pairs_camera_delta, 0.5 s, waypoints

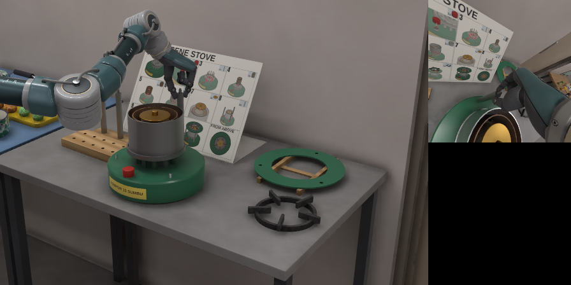R -91 -131 1817, -1 91 41, 92 -15 37, 5, tips 16 33 125, 16 61 125, 6 45 62, -10 43 56, -22 41 51. Base. Camera 840, 1 -91 -40

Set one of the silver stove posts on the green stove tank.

position x=+0 y=+2 z=+1 grip=-5 thumb thumb_x=+1 thumb_y=+12 thumb_z=-4 index index_x=+2 index_y=-11 index_z=-4 middle middle_x=+0 middle_y=+0 middle_z=+0 ring ring_x=+0 ring_y=-1 ring_z=+0 little little_x=+1 little_y=+0 little_z=+1
